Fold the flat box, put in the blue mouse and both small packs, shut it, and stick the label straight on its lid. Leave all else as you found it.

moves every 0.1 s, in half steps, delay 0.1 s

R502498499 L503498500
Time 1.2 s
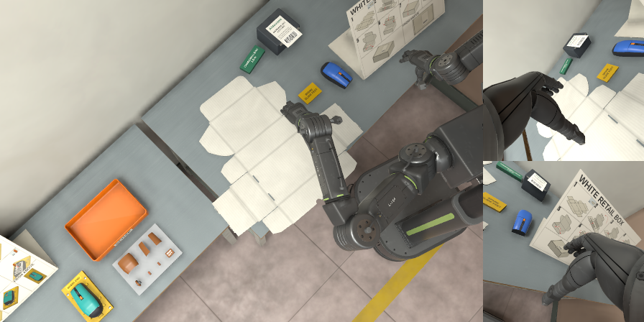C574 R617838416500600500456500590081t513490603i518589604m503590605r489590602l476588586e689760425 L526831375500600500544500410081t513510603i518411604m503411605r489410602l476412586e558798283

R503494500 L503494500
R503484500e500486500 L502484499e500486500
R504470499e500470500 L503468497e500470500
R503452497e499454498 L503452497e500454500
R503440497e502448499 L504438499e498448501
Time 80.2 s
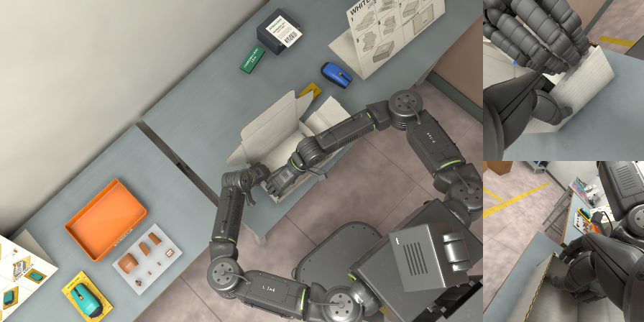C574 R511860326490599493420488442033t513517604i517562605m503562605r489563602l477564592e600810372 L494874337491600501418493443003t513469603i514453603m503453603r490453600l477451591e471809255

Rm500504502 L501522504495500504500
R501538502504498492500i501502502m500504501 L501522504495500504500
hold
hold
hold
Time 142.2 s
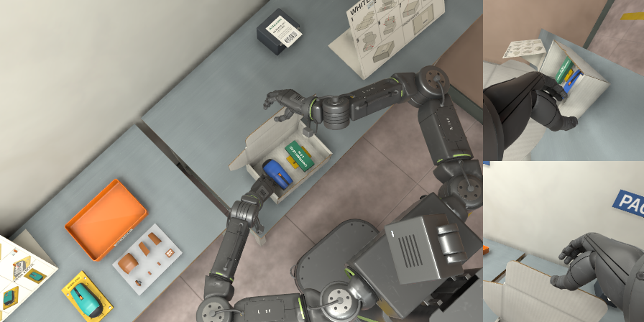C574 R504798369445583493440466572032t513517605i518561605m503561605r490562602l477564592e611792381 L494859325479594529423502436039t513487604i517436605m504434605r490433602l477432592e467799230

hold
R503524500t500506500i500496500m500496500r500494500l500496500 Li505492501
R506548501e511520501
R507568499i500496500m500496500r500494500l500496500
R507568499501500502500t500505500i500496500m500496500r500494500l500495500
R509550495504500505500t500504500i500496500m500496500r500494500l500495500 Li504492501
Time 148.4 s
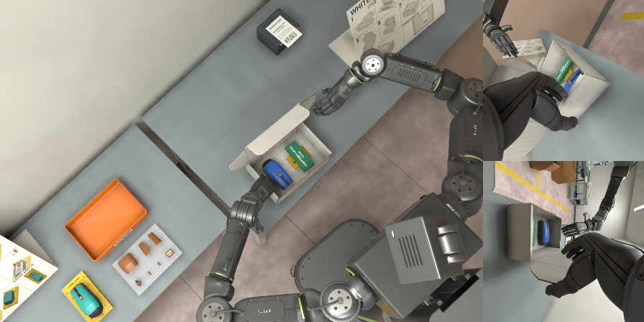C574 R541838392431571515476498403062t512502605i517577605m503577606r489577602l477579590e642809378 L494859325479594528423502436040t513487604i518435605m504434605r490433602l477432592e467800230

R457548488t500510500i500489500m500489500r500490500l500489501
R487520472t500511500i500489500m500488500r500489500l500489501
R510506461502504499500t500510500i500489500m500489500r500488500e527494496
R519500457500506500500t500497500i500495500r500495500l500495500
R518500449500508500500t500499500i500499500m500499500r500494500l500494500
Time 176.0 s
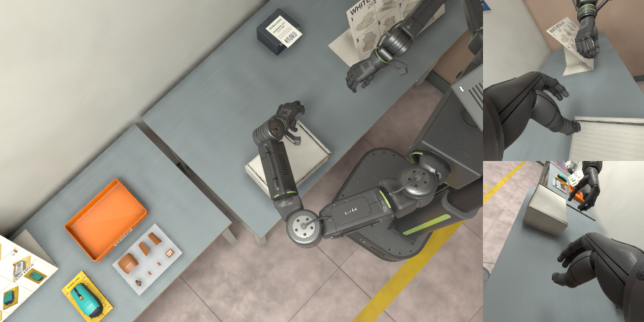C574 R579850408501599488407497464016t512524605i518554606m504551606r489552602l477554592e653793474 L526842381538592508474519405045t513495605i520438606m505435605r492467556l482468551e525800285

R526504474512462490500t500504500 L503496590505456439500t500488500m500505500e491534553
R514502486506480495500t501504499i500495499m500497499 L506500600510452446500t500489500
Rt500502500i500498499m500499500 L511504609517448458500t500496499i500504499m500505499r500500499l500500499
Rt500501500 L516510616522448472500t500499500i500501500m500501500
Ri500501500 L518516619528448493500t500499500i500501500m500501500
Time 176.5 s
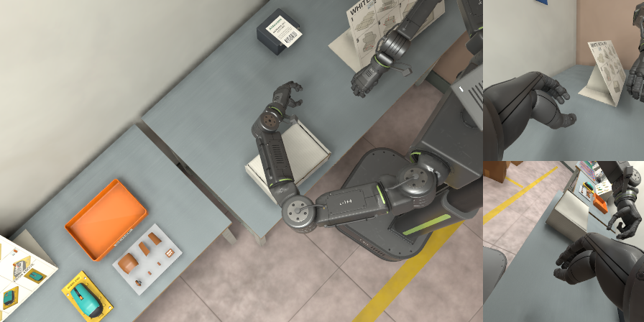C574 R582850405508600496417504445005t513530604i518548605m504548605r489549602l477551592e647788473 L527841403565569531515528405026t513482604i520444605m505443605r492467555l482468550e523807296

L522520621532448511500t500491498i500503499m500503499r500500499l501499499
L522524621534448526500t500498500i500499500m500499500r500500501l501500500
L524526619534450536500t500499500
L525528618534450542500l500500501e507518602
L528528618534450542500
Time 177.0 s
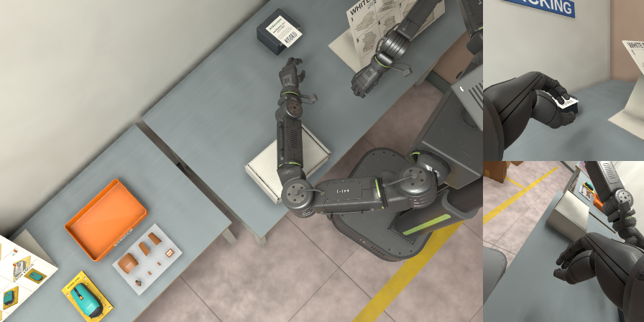C574 R582850405508600496417504445006t513530605i518548605m504548606r489549602l477551592e647788473 L530846430540564566542551425023t513478604i520443605m505443605r492467556l483467550e524815309

L527532620532448543500
L526530612531452542500
L520520579522464531500
L514510540
hold
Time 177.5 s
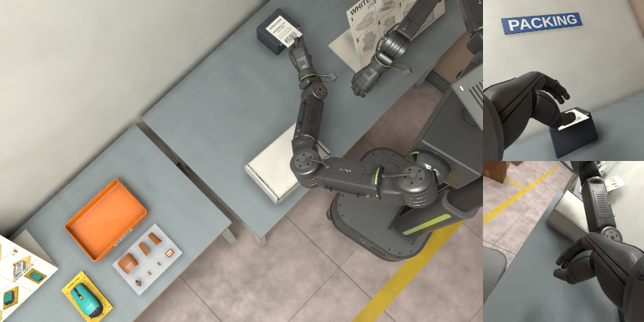C574 R583850405508600496417504445006t513530605i518548605m504548606r489549602l477551592e647788473 L533852453501554584545575452024t513479604i520443605m505442605r492467556l482467550e531825333

hold
hold
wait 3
L500496497
hold
hold
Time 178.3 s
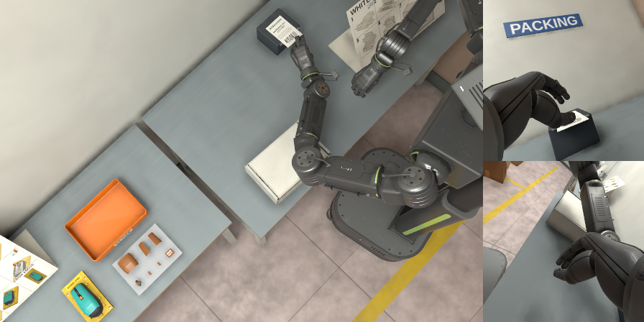C574 R583850405508600496417504445006t513530605i518548605m504548606r489549602l477551592e647788473 L533852454498553585545576453024t513479604i520443605m505442605r492467556l482467550e533826335

hold
L494536515
L488568533
L478574543
L471552544
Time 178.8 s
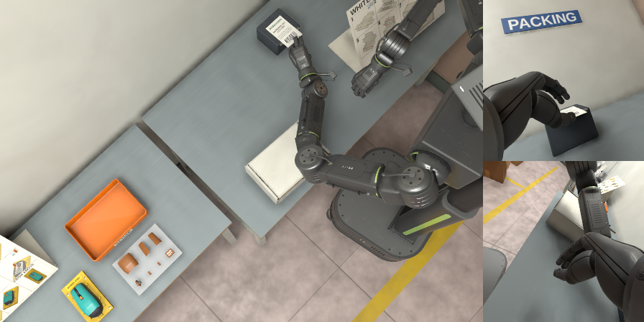C574 R583850405508600496417504445006t513530605i518548605m504548606r489549602l477551592e647788473 L531860458498553585544577453024t513479604i520443605m505442605r492467556l482467550e538830340

L466526538
L468510531
L479502519
hold
hold
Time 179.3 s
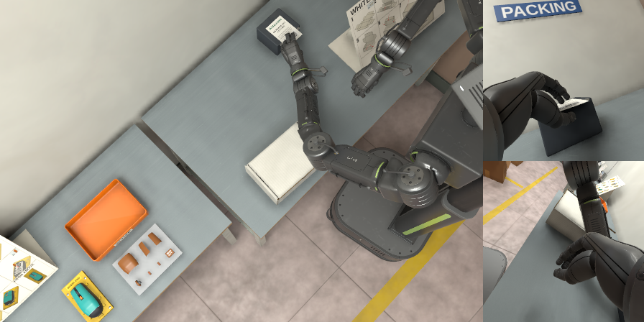C574 R583850405508600496417504445006t513530605i518548605m504548606r489549602l477551592e647788473 L526864465498553585544576453024t513479604i520443605m505442605r492467556l482467550e542830348

Lt500498500i500503500m500502500
Lt500496500i500505500m500505500
Lt500496500i500505500
Lt500496500i500505500m500505500
Lt500497500i500505500m500505500
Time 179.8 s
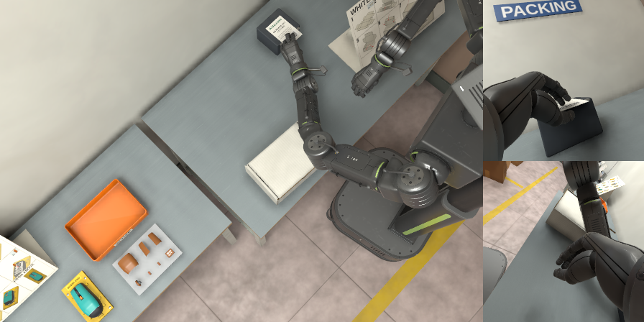C574 R583850405508600496417504445006t513530605i518548605m504548606r489549602l477551592e647788473 L526864465498553585544576453016t513475604i520447605m505447605r492467556l482467550e542830348

Lt500497500i500505500m500505500
Lt500497500i500506500m500505500
Lt499497500i500506500m500500499
L500498497t499496500i500506499m500500499
Lt500499500i500502499m500502499
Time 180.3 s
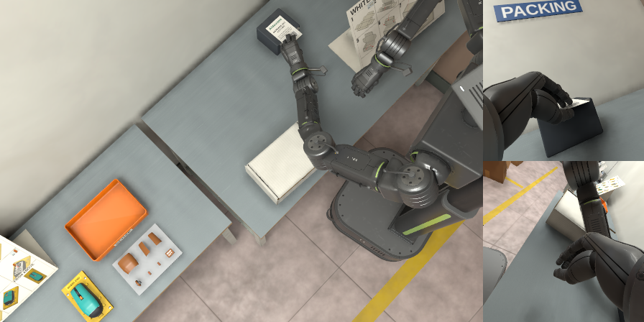C574 R583850405508600496417504445006t513530605i518548605m504548606r489549602l477551592e647788473 L526864465498553585544577453006t513472604i520455606m505450605r492467556l482467550e542830348

Lt501493497i499503498m500506498r500500498l500500499
Lt502487495i498505498m499509497r500500497l500500498
L500494497t502486494m499509496
L502478496t501487495i498507497m499511496r500500497l501500498e489490496
L505454493t502486494i498508496m499512495l501500498e477482485
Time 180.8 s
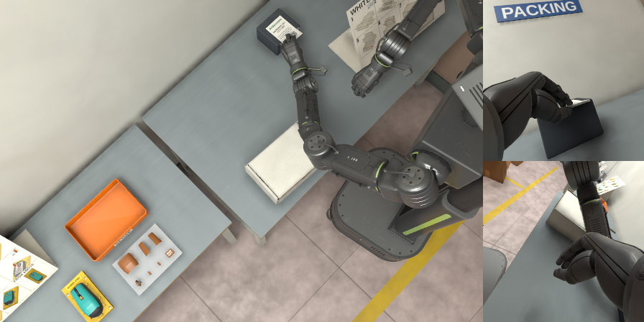C574 R583850405508600496417504445006t513530605i518548605m504548606r489549602l477551592e647788473 L526863465498553585544577454000t513467603i519458605m505451605r492467553l482467548e542830348

L507420492t502485493i498510495r500500498e466470476
L507392489t502487495i498509496m500506497r500500498l500500498e457456473
L507374489t502485494i498510496r500500498l500500498e453438476
L507378492m500506497r500500498e457430485
L505412496t502484493i497511495r500500498l500500498
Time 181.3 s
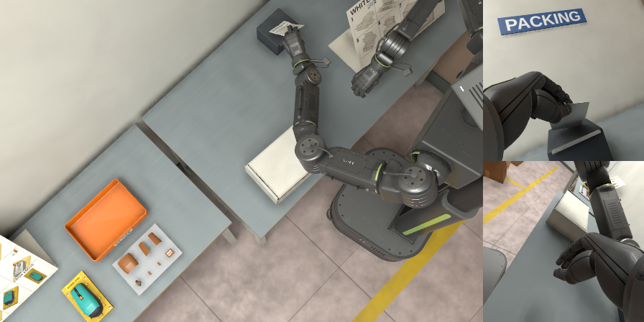C574 R583850405508600496417504445006t513530605i518548605m504548606r489549602l477551592e647788473 L526844464497553585545577454000t513466603i520459605m505456604r492467550l483467545e535823344

hold
Lt502486495i496509496m500506498r499499499l500499499
Lt502490497i496507497m500504499l500499499
Lm500504498
Lt502489496r500499499l500499499
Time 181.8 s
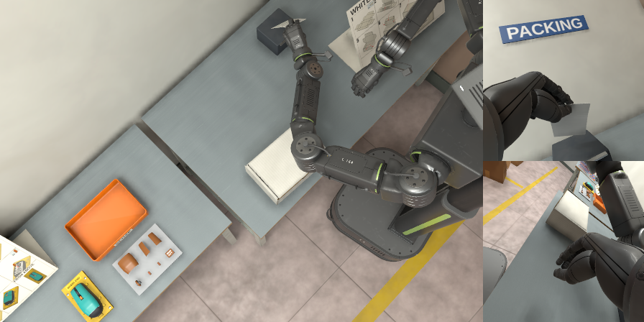C574 R583850405508600496417504445006t513530605i518548605m504548606r489549602l477551592e647788473 L527836464498553585544576453000t512466603i519459605m505456605r492466548l482466544e531816343

L500498474502498499500i498509496
L497498433503498497500
L496498393505498496500
L496496370505498493500t503487494i499510495m500505497r500499499
L496496364505496493500t503485494i499511495m500506497
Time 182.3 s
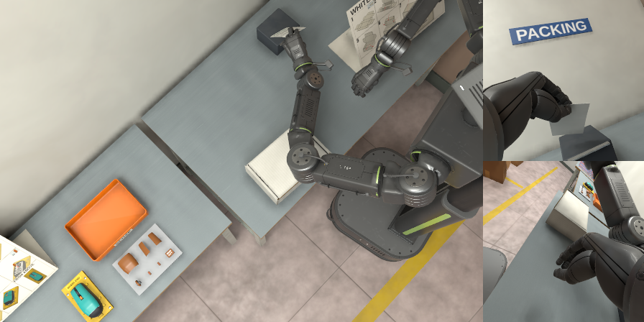C574 R583850405508600496417504445006t513530605i518548605m504548606r489549602l477551592e647788473 L526836452497552586546576455000t512466603i518459605m505456605r492465547l482465543e528816334

L496498364505496493500t503483492i498512494m500507496r500499500
L496500367505498493500
L496498367505498493500m500508496
L496498367505498493500
L496498364506498495500e515486375
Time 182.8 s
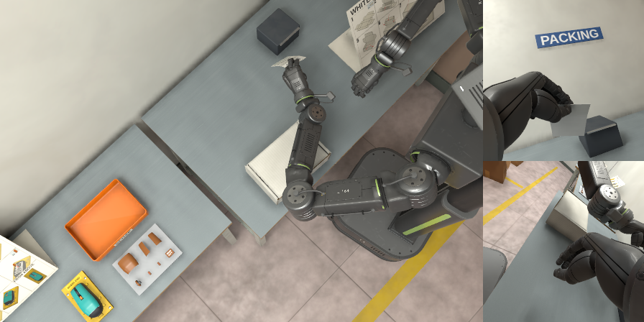C574 R583850405508600496417504445006t513530605i518548605m504548606r489549602l477551592e647788473 L525836424497549587552575459000t512465603i520460605m506455605r492464547l482465543e525817307

R483498485500498500500 L495498366506498495500
R447498463501496502500 L496500367505498493500
R414498441500492503500 L496500367505496493500
R394496429501492504500 L495500366507496492500
R390496424499492506500e368498447 L495500366
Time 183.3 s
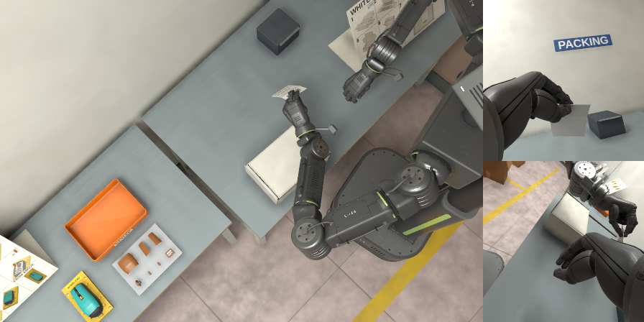C574 R573850399508600496418504443006t513530605i518548605m504548606r489549602l477551592e637788471 L524836396497546589556574463000t512465603i520460605m507456605r492464547l482465543e530813280

R390494424499492506500e380500443 L498498366505498493500
R392494426499492506500e385502433 L499498368505498493500
R393496427499492506500e395510430 L500500369505498493500t504483493i496512494
R393494427499492506500e403508424 L499498368505498493500
R393496427499492506500e409512419 L499500368505498493500
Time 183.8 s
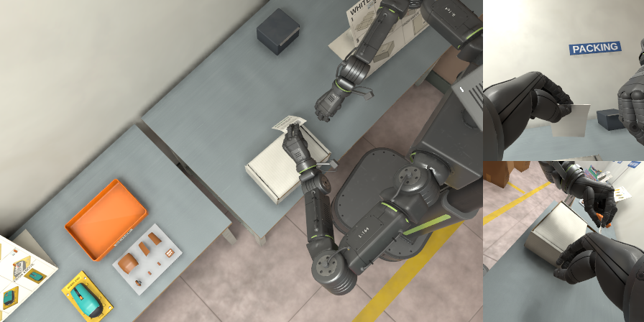C574 R549849383506600497422502438006t513530605i518548605m504548606r489549602l477551592e612788459 L523835367496543590560573468000t512465603i520460604m507455605r492464547l482465543e543801258

R411496440499492506500e431512430 L500500392
R446496461 L501498435503500497500
hold
Lt504486494i496510495m498507497
L503500500t504489496i496509496m498505498
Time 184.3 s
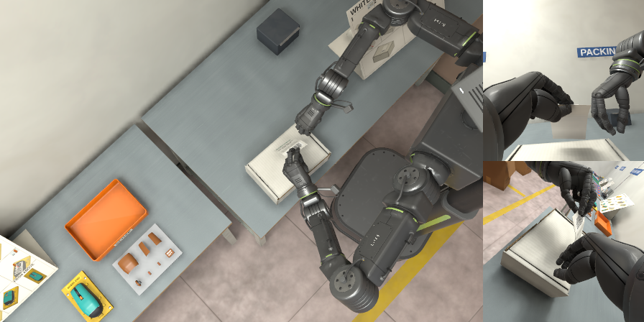C574 R535849373504600497425501434006t513530605i518548605m504548606r489549602l477551592e599790446 L523836351497541591563572470000t512466603i520460604m507455605r492464547l482465543e553790248

hold
L503502497502498499500
L503516503503494495500
L502530506508488491500
L502536509508490491500
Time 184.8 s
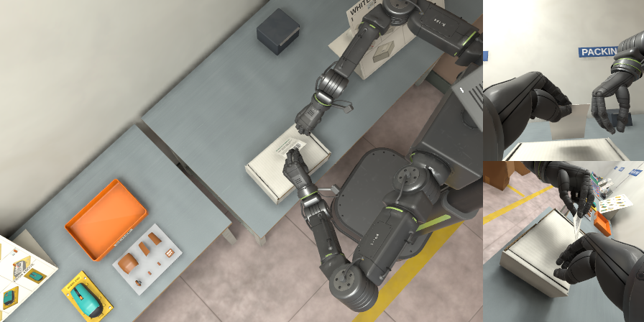C574 R535849373504600497425500434006t513530605i518548605m504548606r489549602l477551592e599790446 L523837351496540592564571472000t512466604i517459605m505456605r492464547l482465543e552790248

L502532506
L503530500
R498500501 L506534498
R479508499 L512538490
R454518494498502501500 L517540483
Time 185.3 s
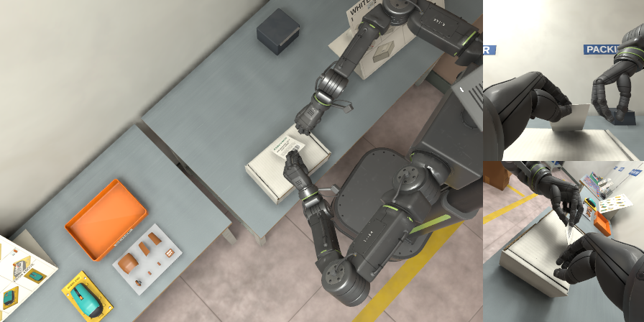C574 R534849373503600496425500434006t513530605i518548605m504548606r489549602l477551592e598791446 L523845351494537593568570477000t512466604i517459605m505456605r492464547l482465543e548797252

R429524475 L519544479
R416526460 L519546479
R413532449e450554409 L517548483
R422538450501500502500e459566407 L514546486
R450538466e475562430 L511532491
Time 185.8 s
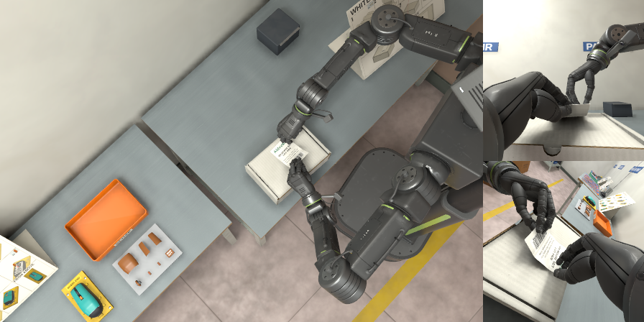C574 R519855366504600496424500435006t513530605i518548605m504548606r489549602l477551592e591797434 L526854347493537593568570477000t512466604i517459605m505456605r492464547l482465543e547800253

R478530482e493548462
R506518482e502536486
R524510473e502528493 L504500502
R534506462e505522496
R536506461m499503501 Lt504488495m500504498
